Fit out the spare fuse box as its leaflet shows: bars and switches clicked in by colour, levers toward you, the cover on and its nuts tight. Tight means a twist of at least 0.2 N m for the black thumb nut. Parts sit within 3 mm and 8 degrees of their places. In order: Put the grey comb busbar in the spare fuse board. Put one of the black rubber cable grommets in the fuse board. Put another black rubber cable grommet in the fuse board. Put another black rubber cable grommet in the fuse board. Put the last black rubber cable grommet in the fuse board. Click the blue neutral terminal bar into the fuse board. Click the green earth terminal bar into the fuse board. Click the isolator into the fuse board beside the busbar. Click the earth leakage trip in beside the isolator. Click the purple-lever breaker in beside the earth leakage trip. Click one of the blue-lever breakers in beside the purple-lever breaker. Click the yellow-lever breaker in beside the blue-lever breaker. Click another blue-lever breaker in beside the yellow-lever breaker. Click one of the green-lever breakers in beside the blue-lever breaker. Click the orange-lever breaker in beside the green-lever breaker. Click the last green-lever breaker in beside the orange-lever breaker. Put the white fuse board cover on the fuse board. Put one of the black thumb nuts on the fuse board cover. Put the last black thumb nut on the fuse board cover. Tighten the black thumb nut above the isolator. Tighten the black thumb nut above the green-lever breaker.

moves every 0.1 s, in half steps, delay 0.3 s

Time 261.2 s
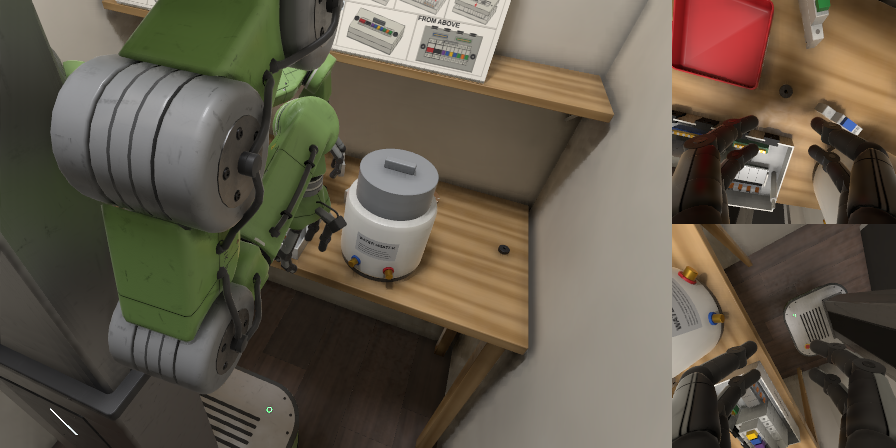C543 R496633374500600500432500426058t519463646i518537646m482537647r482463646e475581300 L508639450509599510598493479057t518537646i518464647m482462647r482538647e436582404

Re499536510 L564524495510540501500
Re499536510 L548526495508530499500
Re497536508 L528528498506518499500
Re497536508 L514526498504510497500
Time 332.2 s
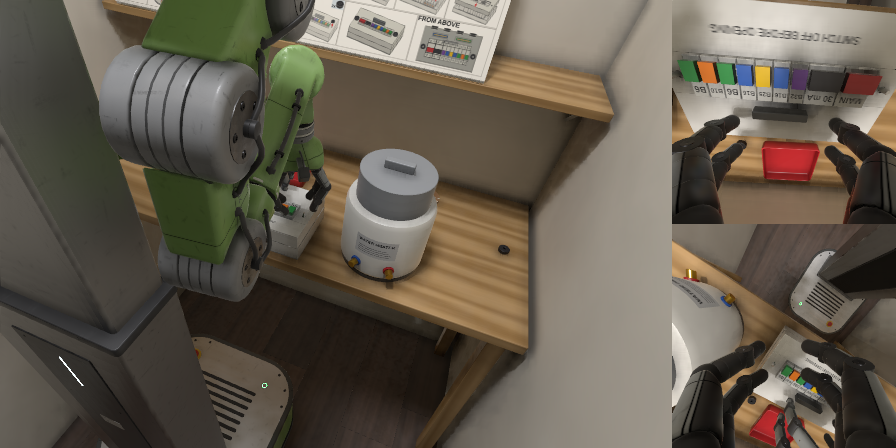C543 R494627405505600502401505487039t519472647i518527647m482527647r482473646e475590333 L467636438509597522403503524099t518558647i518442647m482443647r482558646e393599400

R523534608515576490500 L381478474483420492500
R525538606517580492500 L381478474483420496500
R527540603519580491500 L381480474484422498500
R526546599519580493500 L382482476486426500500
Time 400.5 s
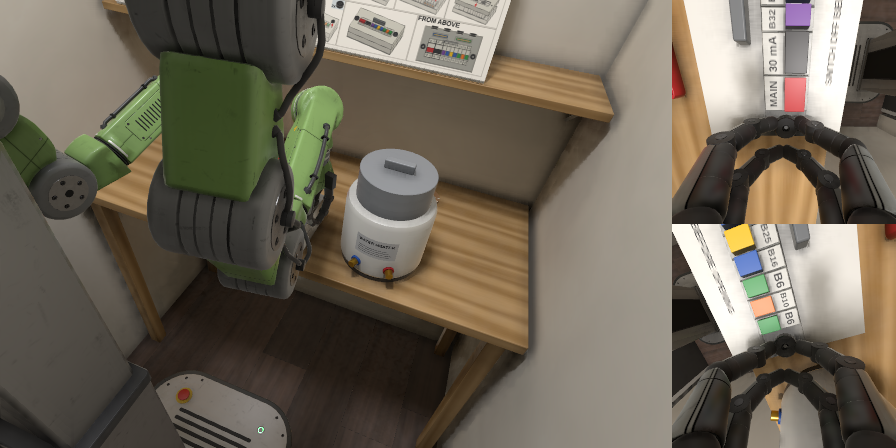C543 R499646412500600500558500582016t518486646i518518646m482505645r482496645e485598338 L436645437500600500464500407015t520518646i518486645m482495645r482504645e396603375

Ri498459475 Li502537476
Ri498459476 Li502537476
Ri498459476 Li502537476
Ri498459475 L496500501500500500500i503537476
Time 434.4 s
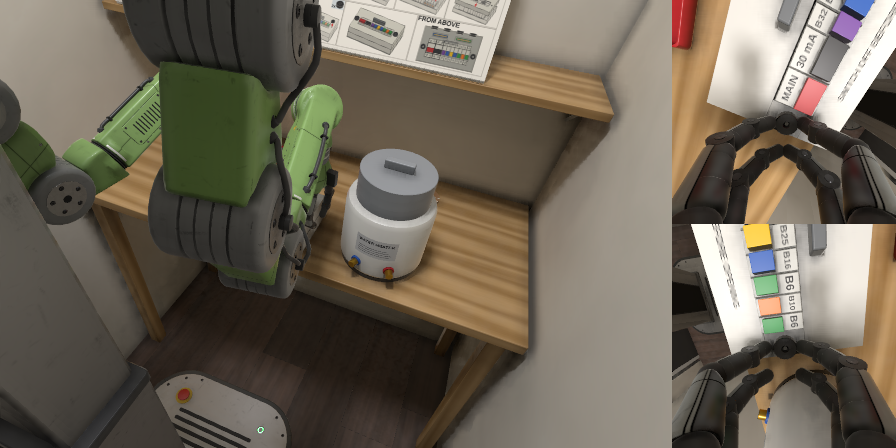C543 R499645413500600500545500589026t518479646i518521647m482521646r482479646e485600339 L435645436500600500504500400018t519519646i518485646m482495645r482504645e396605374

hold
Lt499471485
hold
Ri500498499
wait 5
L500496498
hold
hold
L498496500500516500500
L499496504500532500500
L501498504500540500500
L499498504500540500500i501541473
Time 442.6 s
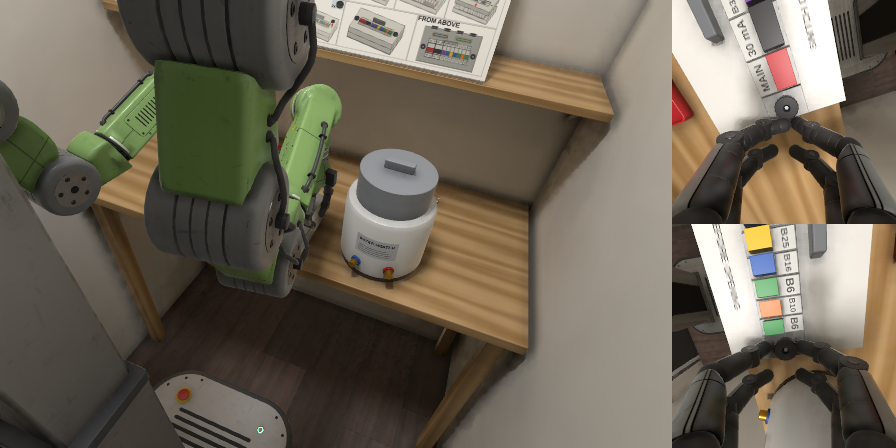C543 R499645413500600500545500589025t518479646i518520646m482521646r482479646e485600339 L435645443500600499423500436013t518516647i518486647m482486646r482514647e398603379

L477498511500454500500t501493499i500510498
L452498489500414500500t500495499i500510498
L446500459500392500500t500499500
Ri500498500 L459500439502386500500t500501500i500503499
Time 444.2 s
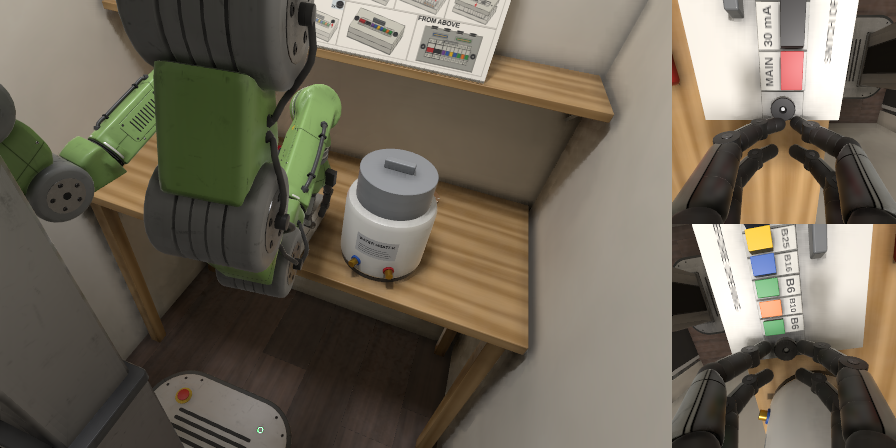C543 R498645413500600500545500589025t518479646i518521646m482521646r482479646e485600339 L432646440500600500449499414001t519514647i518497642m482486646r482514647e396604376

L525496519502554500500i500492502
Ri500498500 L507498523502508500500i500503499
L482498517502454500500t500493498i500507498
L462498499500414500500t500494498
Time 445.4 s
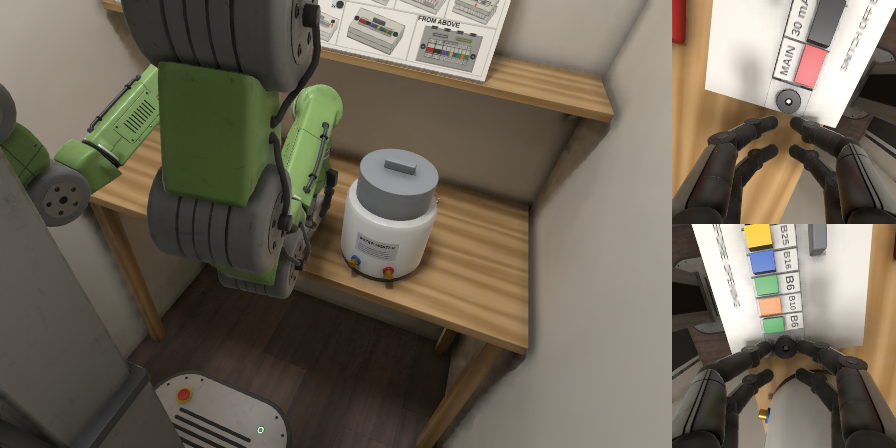C543 R499645413500600500545500589026t518479646i518521647m482521646r482479646e485600339 L429645436500600500502500400012t518514646i518485647m482486646r482514647e394605372

L508498499
hold
hold
L502498500500500500500
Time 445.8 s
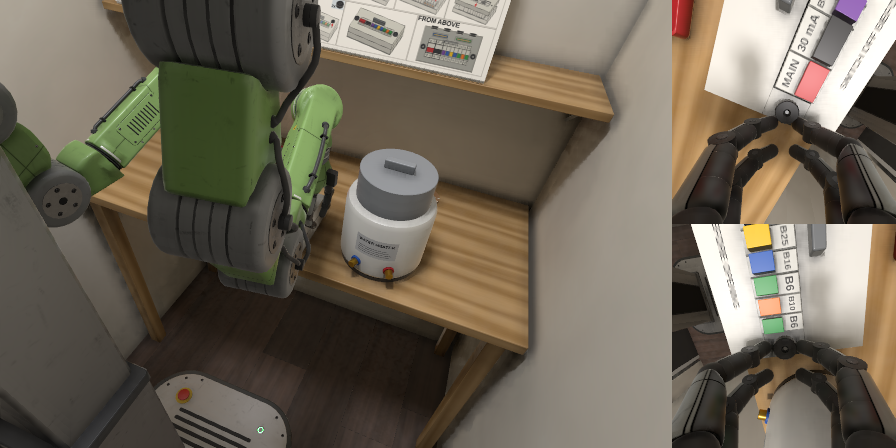C543 R499645413500600500545500589026t518479646i518521647m482521646r482479646e485600339 L432645436500600500504500400014t518515647i518485647m482486646r482514647e395605372

Lt501498500
hold
Ri500498499 Lt501501500i500497500m500497500r500504500
L504498499t501505499i500493500m500493500r500507500
L508498501t501506499i500493500
L510498501t501506499i500496500
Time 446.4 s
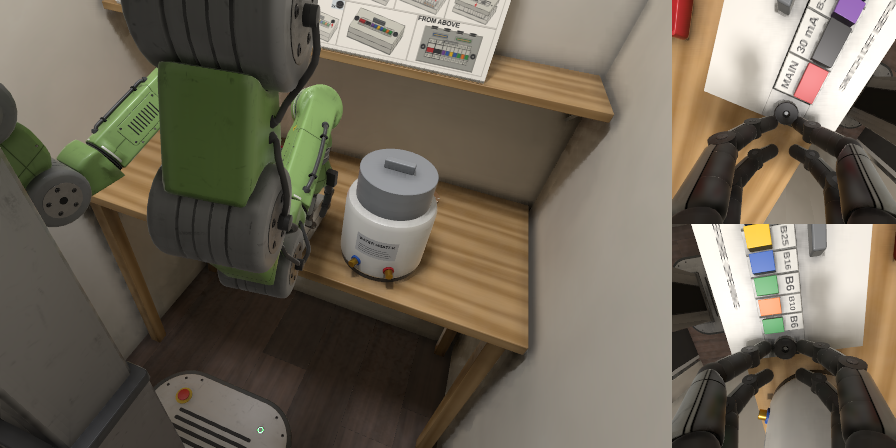C543 R499645413500600500545500589026t518479646i518521647m482521646r482479646e485600339 L432645436500600500504500400015t518516647i518485647m482486646r482514647e395605373

L510498499
L510498497t500501500
L508500499t499499500
Lt499498500
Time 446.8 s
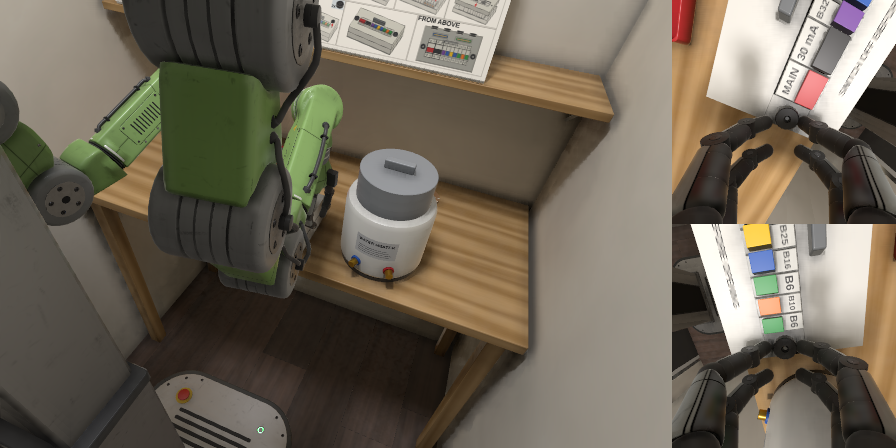C543 R499646413500600500545500589026t518479646i518521646m482521646r482479646e485600339 L434645436500600500504500400028t519523646i518479647m482479647r482521647e395605373

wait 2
Lt500501500i500505500m500505500r500495500
L500498498
Ri500498500 Li500505500m500505500r500495500
Li500505500m500505500r500495500
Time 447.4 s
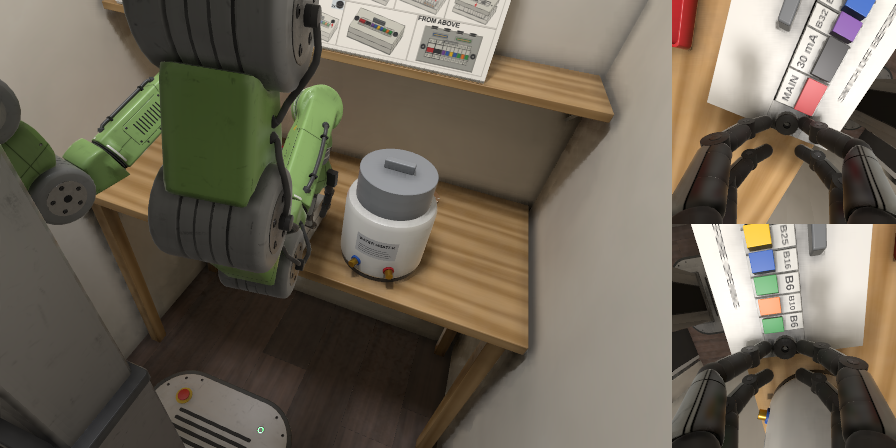C543 R499645413500600500545500589026t518479646i518521646m482521646r482479646e485600339 L435645436500600500504500400027t519522646i518479647m482479647r482521647e396605374

Li500501500m500505500r500495500
Lm500505500r500495500
Lm500505500r500495500
Lm500505500r500495500
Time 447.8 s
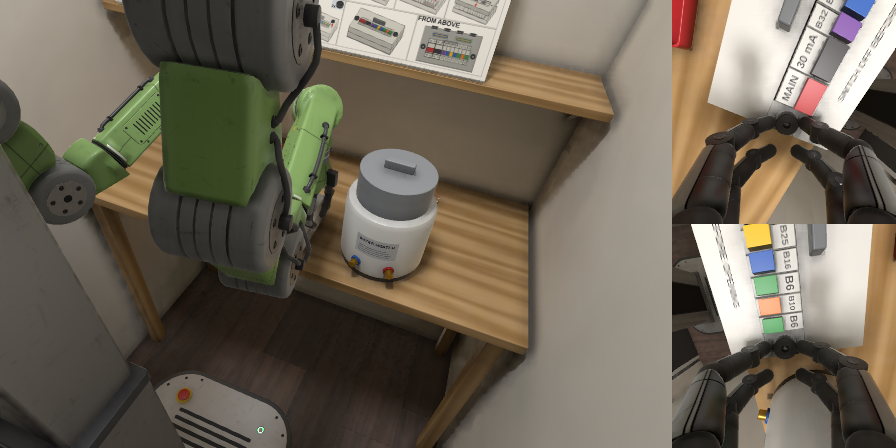C543 R499645413500600500545500589026t518479646i518521647m482521646r482479646e485600339 L435645436500600500504500400023t519523646i518484647m482485647r482515647e396605374

Lm500505500r500495500
Lm500505500r500494500
Lt500495499i500510497m500508497r500492497
Lt500483494i500526487m500523486r500477486
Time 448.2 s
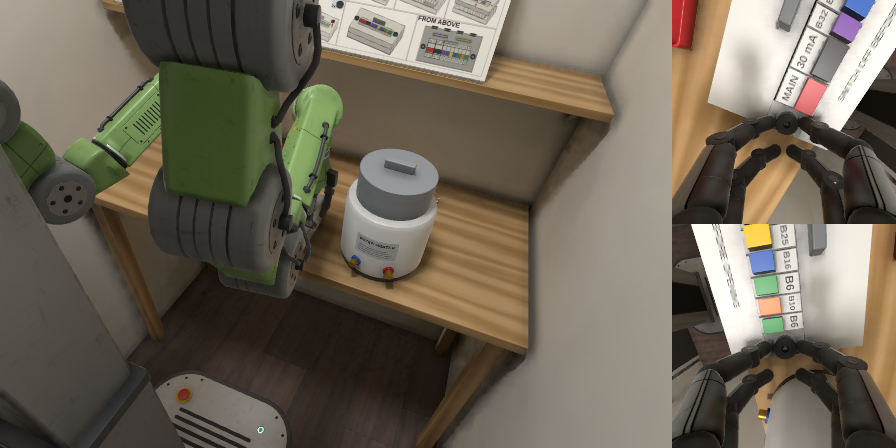C543 R499645413500600500545500589026t518479646i518521647m482521646r482479646e485600339 L435645436500600500504500400024t519523646i518483647m482490647r482510647e396605374

Lt500473488i500539476m500535474r500465474
Lt500471485i500542472m500538470r500462470
Lt500471485m500538471
hold
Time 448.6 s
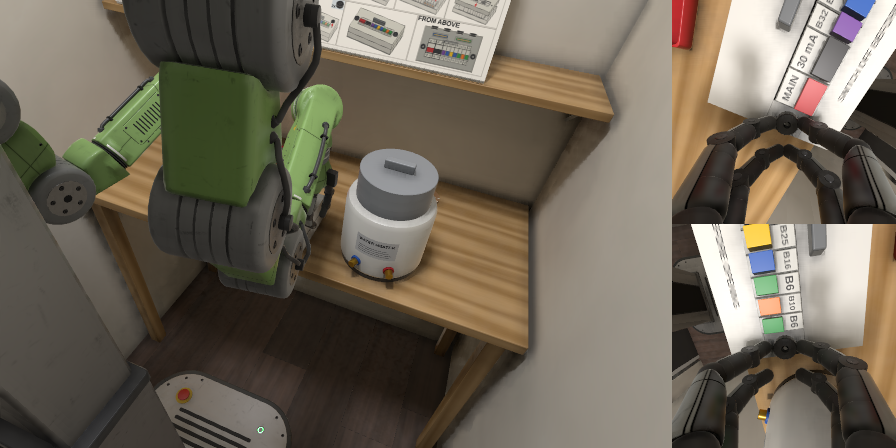C543 R499645413500600500545500589026t518479646i518521647m482521646r482479646e485600339 L435645436500600500504500400019t519520646i518485646m482495646r482505646e396605374

hold
hold
Ri500498499
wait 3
L500498500500516500500
L500498502500532500500
L501498504500540500500
L499498504500540500500
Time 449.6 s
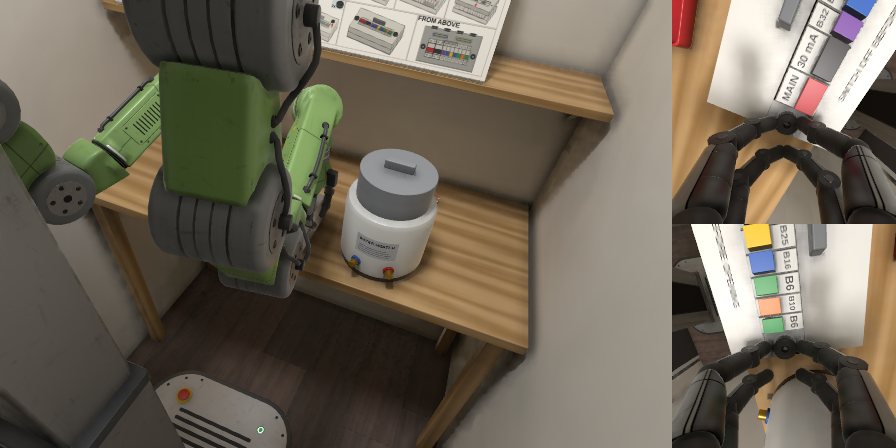C543 R499646413500600500545500589026t518479646i518521646m482521646r482479646e485600339 L435645436500600500501500400017t519519645i518486646m482495645r482504645e396605374

L497498505500540500500
L495498505500538500500
Ri500499500 L494498503500524500500
hold
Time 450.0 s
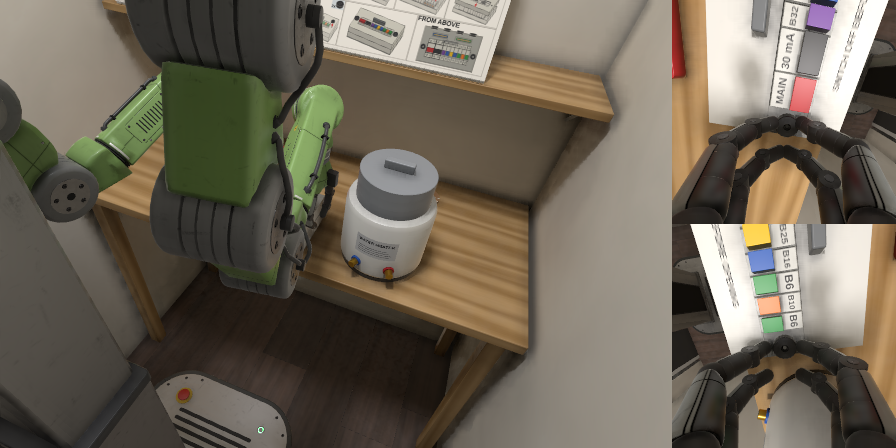C543 R499646413499600500545500589025t518479646i518521646m482521646r482479646e485600339 L436645438500600500473500404016t520519645i518487646m482495645r482504645e396605375

hold
L498498498500500500500t498472486i501540474
Li501540474
Li502540474
Lt498473486i502540474
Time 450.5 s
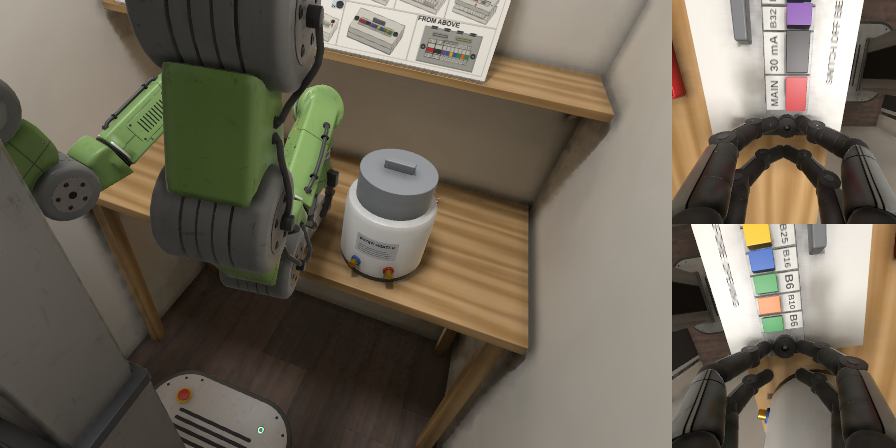C543 R499646413500600500545500589026t518479646i518521646m482521646r482479646e485600339 L436645438500600499464500407015t520518645i518487646m482495645r482504645e397605375

L498498498500500500500i502540474
Ri500498500 Li502540474
Lm500537472
Lm500536472r500464471
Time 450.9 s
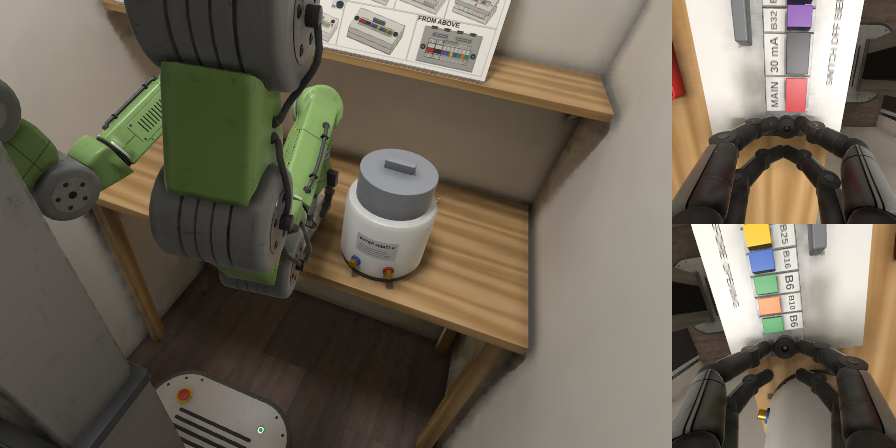C543 R499646413500600500545500589026t518479646i518521646m482521646r482479646e485600339 L437645438500600499464499407015t519518645i518487646m482495645r482504645e397605376

Lt499474487i500538476m500534474r500466473
Lt500487495i500520491m500517490r500483490
Lt500501500i500501500m500497500r500503500
Li500499500m500495500r500505500
Lt500501500i500499500m500494500r500506500
L498500498t500501499i500499499m500495500
Lt500502499i500498499r500504500
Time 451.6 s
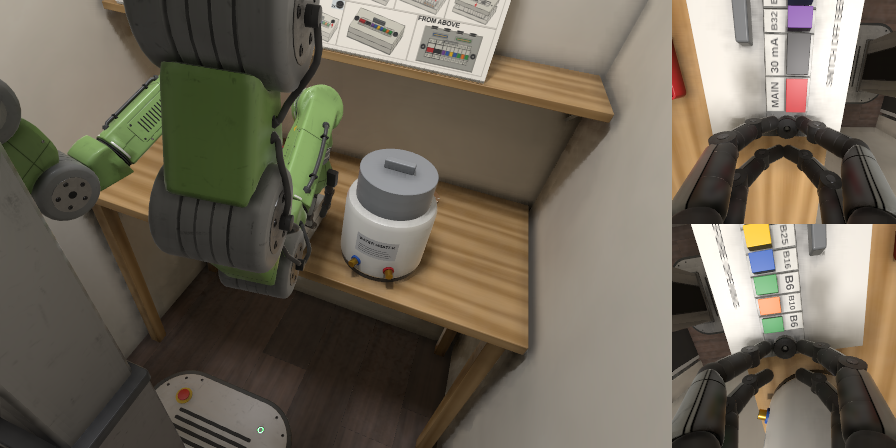C543 R499645413500600500545500589026t518479646i518521647m482521646r482479646e485600339 L437645438500600499464499407019t519521646i518485646m482493645r482507645e397605376

Lt499503499i500498499
Lt499502500i500498500r500501500
Ri500498499 Li500497501m500498501r500502501
Lt500500501i500497501m500491501r500508501
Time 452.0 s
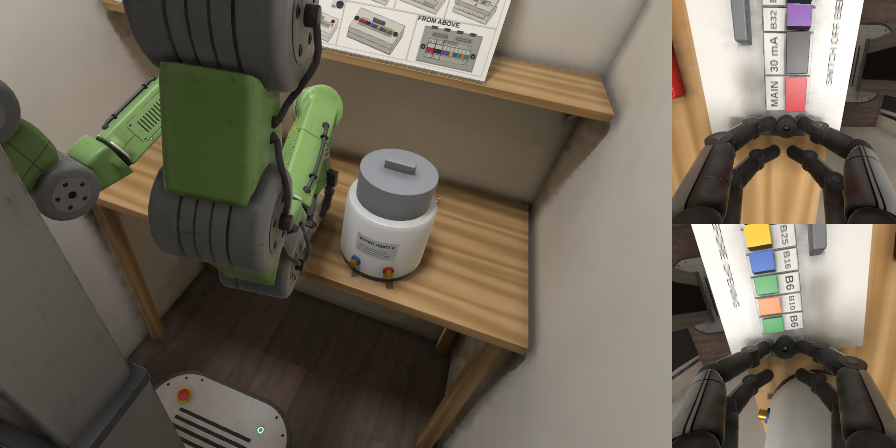C543 R499645413500600500545500589026t518479646i518521647m482521646r482479646e485600339 L436645438500600499464499407024t519523645i518483645m482488645r482512645e397605376

Lt500499501r500509501
Lt500498501i500498500
Lt500497501
Li500499500
hold
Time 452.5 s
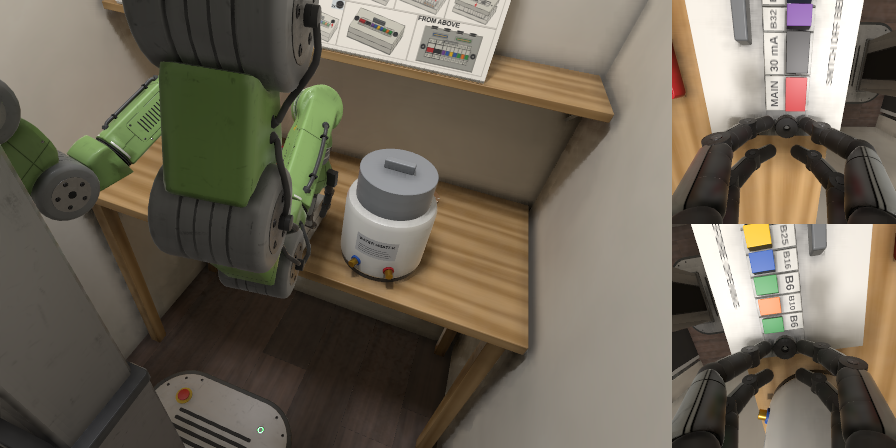C543 R499646413500600500545500589026t518479646i518521646m482521646r482479646e485600339 L436645438500600499464499407027t519523646i518480646m482481646r482519646e397605376

L496498499502492500500
L490498497502478500500
L489498495502466500500
L493498495500462500500
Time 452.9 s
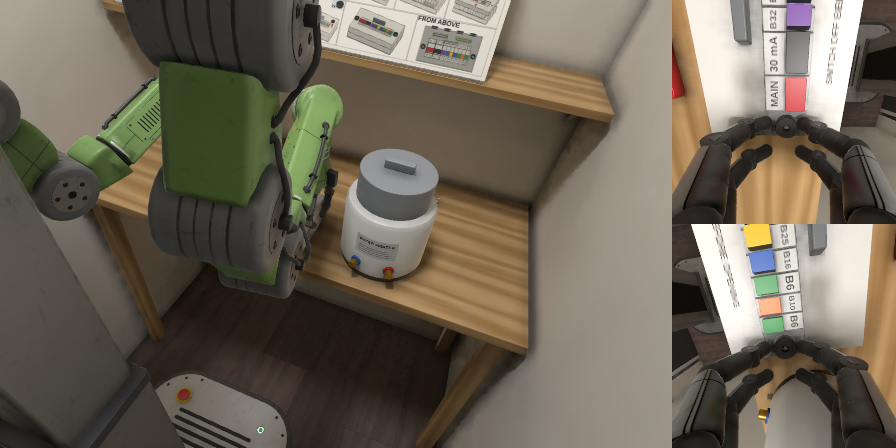C543 R499646413500600500545500589026t518479646i518521646m482521646r482479646e485600339 L436645438500600500466500406026t519522647i518479646m482479646r482521646e397605375

L497500494500462500500
L499500494500462500500t499498499
L499498494500470500500
L499498496
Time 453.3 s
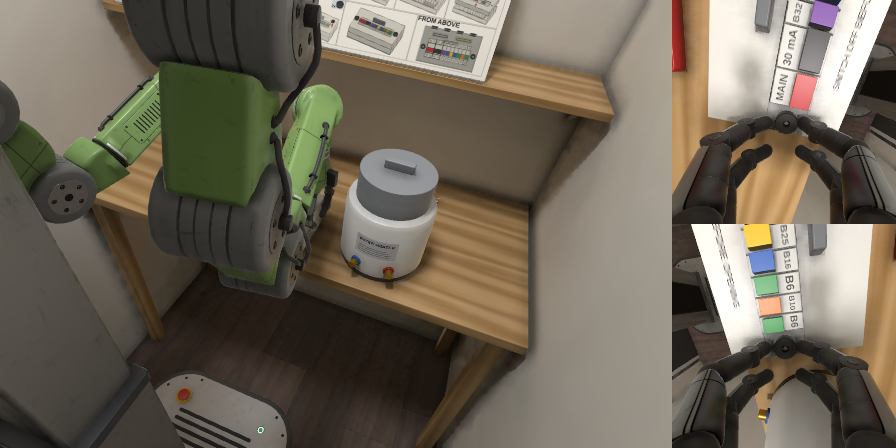C543 R499645413500600500545500589026t518479646i518521646m482521646r482479646e485600339 L435645437500600500490500400027t519522647i518479646m482479646r482521646e396605374

Lt500497499
hold
Ri500498500 Lt501499500
Lt501500500i500504500m500504500r500496500
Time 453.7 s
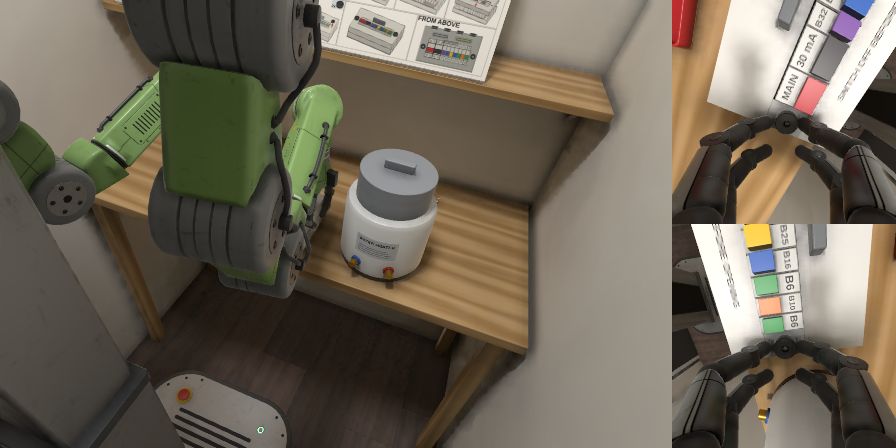C543 R499645413500600500545500589026t518479646i518521646m482521646r482479646e485600339 L435645436500600500504500400026t518522646i518479646m482479646r482521646e396605374

hold
Li500504500r500496500
Li500504500m500504500r500496500
Li500504500m500504500r500496500
Li500499500m500504500r500496500
Li500499500m500504500r500496500
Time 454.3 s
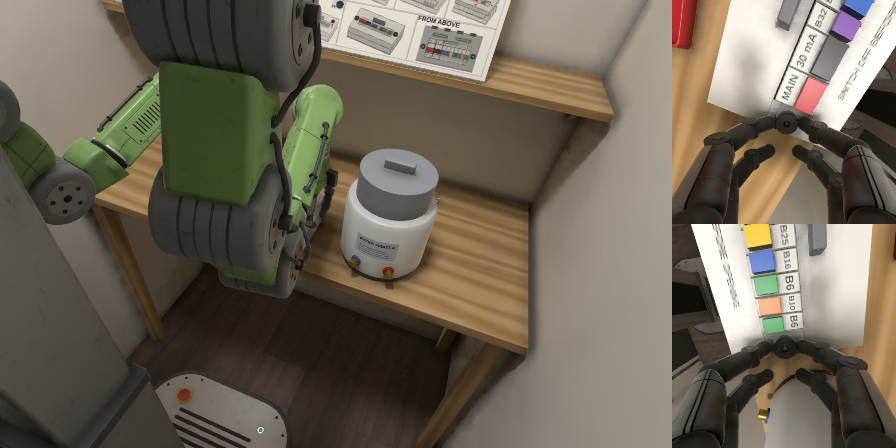C543 R499645413500600500545500589026t518479646i518521647m482521646r482479646e485600339 L435645436500600500504500400023t519522647i518483646m482483646r482517646e396605374

Lm500504500r500496500
Lm500504500r500496500
Lm500504500r500496500
Lm500504500r500496500
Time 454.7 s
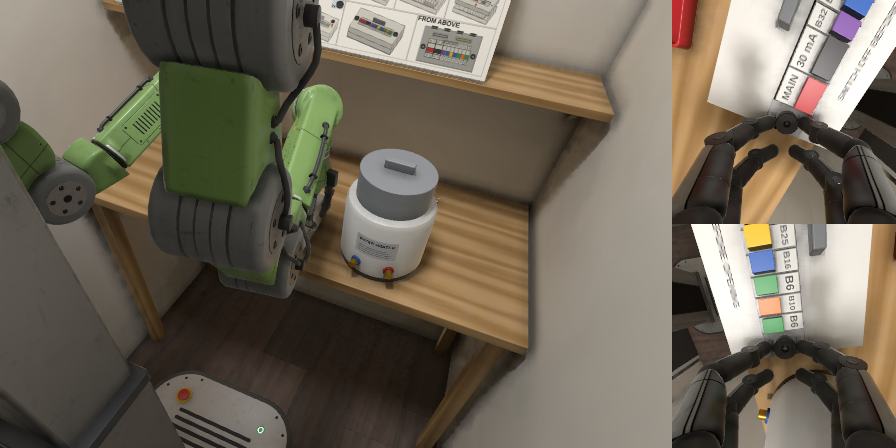C543 R499645413500600500545500589026t518479646i518521647m482521646r482479646e485600339 L435645436500600500504500400024t519522647i518482647m482488646r482512646e396605374

Lm500504500r500495500
Ri500497499 Lm500504500r500495500
Li500502500m500501500r500499500
Lt500487495i500519492m500517491r500483491
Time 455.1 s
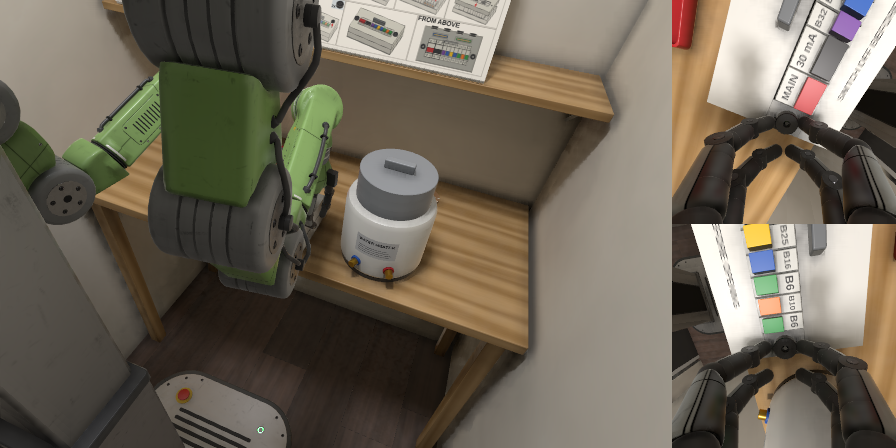C543 R499645413500600500545500589026t518479646i518521647m482521646r482479646e485600339 L435645436500600500504500400023t519522647i518482647m482492646r482508646e396605374

Lt500475489i500534482m500531479r500469479
Ri500498499 Lt500469484i500541473m500538470r500462470
Li500540474m500537472r500463471
hold
Lt499471485r500463472
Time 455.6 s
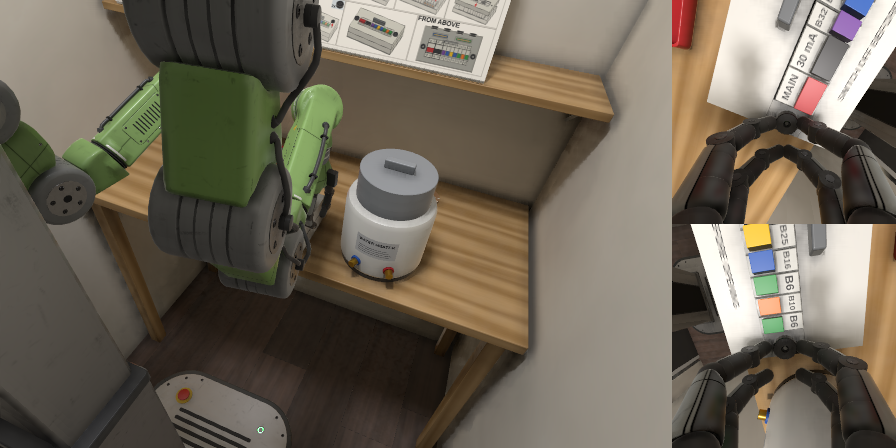C543 R499646413500600500545500589026t518479646i518521646m482521646r482479646e485600339 L435645436500600500504500400017t519519645i518486646m482495645r482504645e396605374

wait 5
L500498500500516500500
L501498504500532500500
Ri500498500 L501498504500540500500
L499498504500540500500
L499498504500540500500
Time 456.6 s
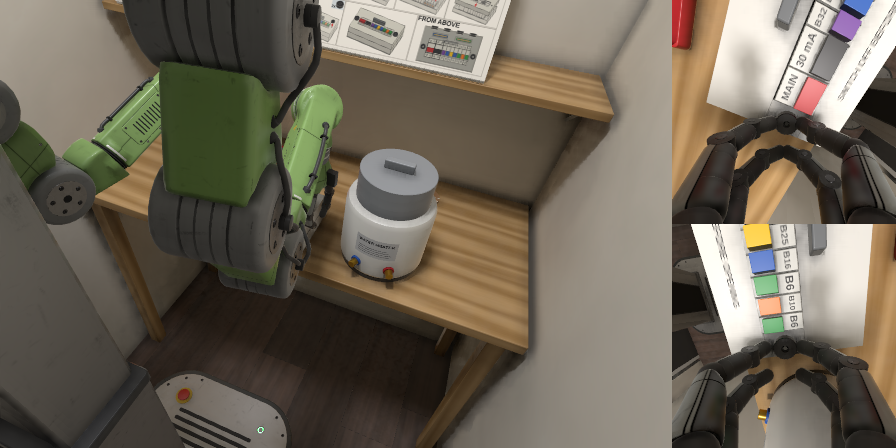C543 R499646413500600500545500589026t518479646i518521646m482521646r482479646e485600339 L435645437500600500497500400018t519519645i518485646m482495645r482504645e396605374

L495498505500538500500
L493498505502524500500
L492498503502510500500
hold
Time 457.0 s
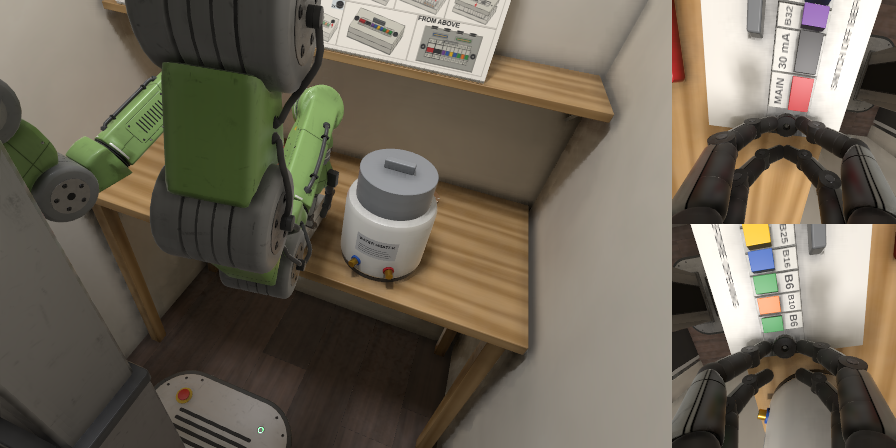C543 R499646413499600500545500589026t518479646i518521647m482521646r482479646e485600339 L436645437500600499470499405016t519519645i518486645m482495645r482504645e397605375

hold
L496500499500500500500
hold
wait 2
L498498498500500500500
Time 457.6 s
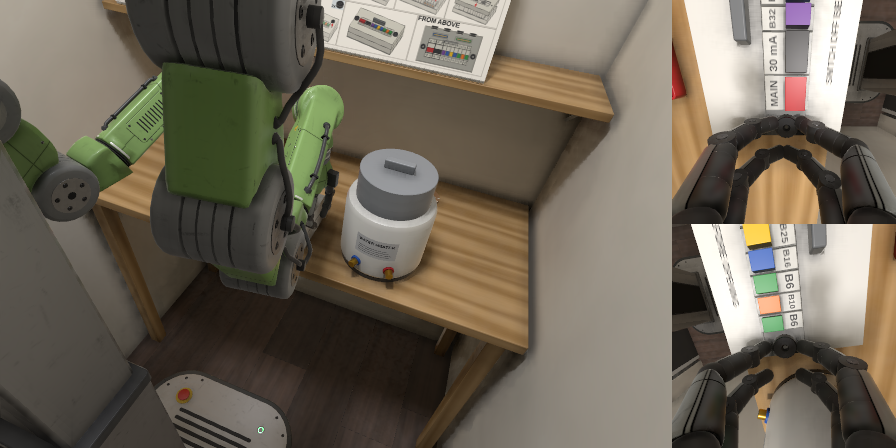C543 R499646413500600500545500589026t518479646i518521647m482521646r482479646e485600339 L436645438500600500464500407015t520518645i518487645m482495645r482504645e397605375

hold
Lm500536473r500464472
Lm500535473r500465472
L498498498500500500500
Lm500534473r500466473
Lm500533473r500467473
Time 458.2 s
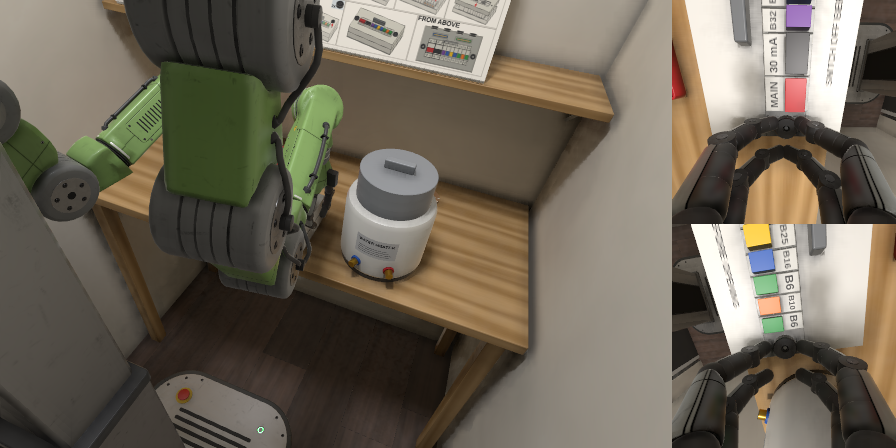C543 R499646413500600500545500589026t518479646i518521647m482521646r482479646e485600339 L437645437501600499464500407015t519518645i518487645m482495644r482504644e397605375

Ri500497499 Lr500468473
Lt499477489i500532481m500526480r500474479
Lt500491497i500514495m500507495r500493495
Lt500501500i500500501m500493501r500506501
Ri500498499 Lt500501500i500499500m500492502r500507502
Lt500501500i500499500m500492502r500507502
Lt500501499i500499499m500495501r500505501
L500500498t500502499i500498499
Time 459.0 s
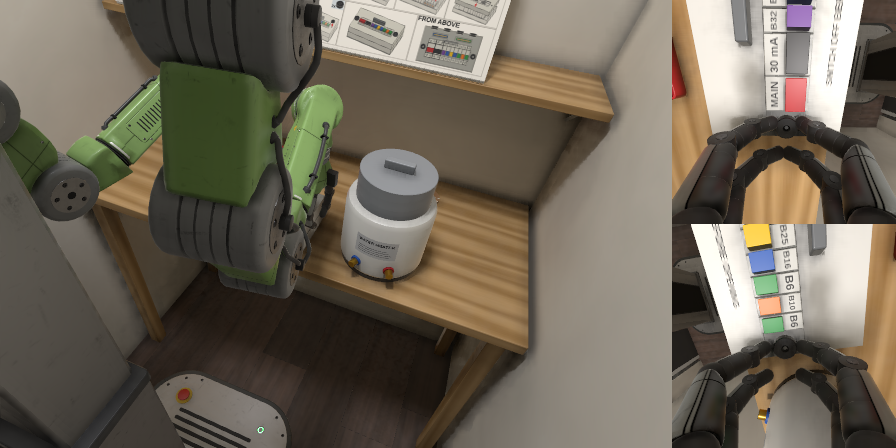C543 R499646413500600500545500589026t518479646i518521647m482521646r482479646e485600339 L436645438501600500464500407020t519520646i518485646m482491643r482509644e397605375

Li500498499m500501500r500501500
Lr500499500
Lt499501501i500498501m500497501r500503501
Lt499500501i500498501m500492501r500508501
Lt499499501i500498501m500491501r500509501
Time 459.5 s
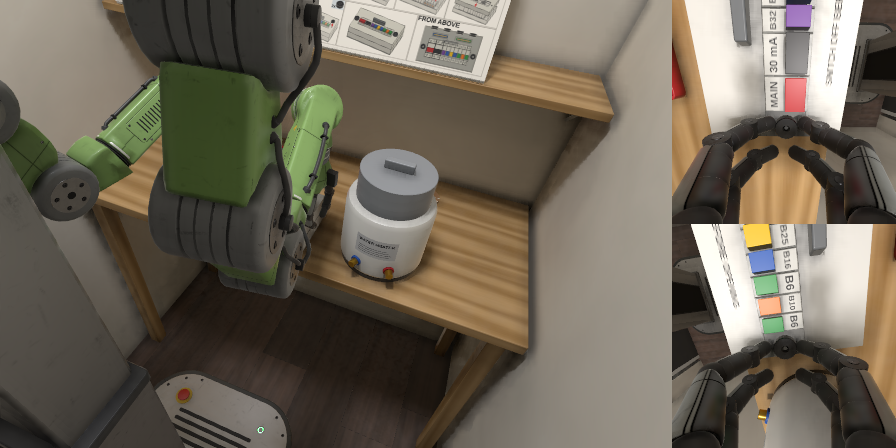C543 R499646413500600500545500589026t518479646i518521646m482521646r482479646e485600339 L436645437500600499464500407024t519523645i518482645m482487645r482513645e397605375

Lt500498501m500494501r500506501
L498498498i500498500m500497501r500503501
L486498502502492500500
L472498504502480502500
L464498501500470502500m500501500r500499500
